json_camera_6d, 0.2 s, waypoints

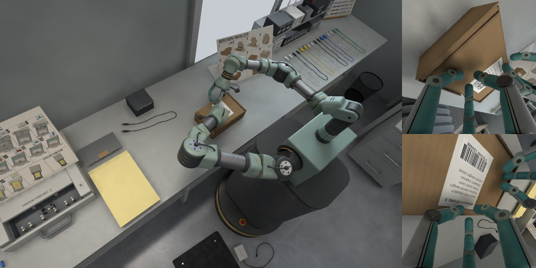R 79 -191 1356, -38 78 49, -69 11 -72, 21, tips 0 -18 146, 16 9 147, -16 9 147. L 91 -86 1302, 5 1 100, -53 -85 3, 22, tips 0 19 147, 17 -9 147, -17 -10 147. Base. Camera 1190, 12 -47 -87
{"right": {"position": [0.079, -0.191, 1.356], "rotation": [0.618, 0.612, -0.493, -0.686, 0.113, -0.719], "gripper": 0.021, "thumb": [0.000, -0.018, 0.146], "index": [0.016, 0.009, 0.147], "middle": [-0.016, 0.009, 0.147]}, "left": {"position": [0.091, -0.086, 1.302], "rotation": [-0.845, 0.534, 0.033, -0.533, -0.846, 0.033], "gripper": 0.022, "thumb": [0.000, 0.019, 0.147], "index": [0.017, -0.009, 0.147], "middle": [-0.017, -0.010, 0.147]}, "base": [0.000, 0.000, 0.000]}

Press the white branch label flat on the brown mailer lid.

{"right": {"position": [0.086, -0.179, 1.358], "rotation": [0.614, 0.621, -0.487, -0.684, 0.112, -0.720], "gripper": 0.031, "thumb": [0.000, -0.033, 0.150], "index": [0.017, 0.009, 0.147], "middle": [-0.017, 0.009, 0.147]}, "left": {"position": [0.088, -0.084, 1.307], "rotation": [-0.847, 0.531, 0.026, -0.530, -0.847, 0.025], "gripper": 0.023, "thumb": [0.000, 0.019, 0.147], "index": [0.017, -0.010, 0.147], "middle": [-0.017, -0.010, 0.147]}, "base": [0.000, 0.000, 0.000]}
